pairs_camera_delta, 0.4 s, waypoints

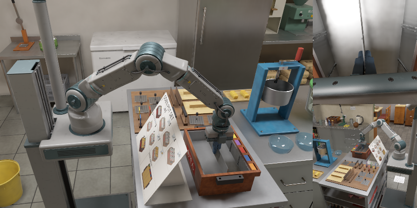R 262 206 1131, -2 85 53, 99 -5 11, 2. Base. Camera 859, 1 -85 -52

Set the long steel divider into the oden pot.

position x=-1 y=+19 z=+13 grip=-2 | base forward=+0 left=+0 turn_left=+0.0
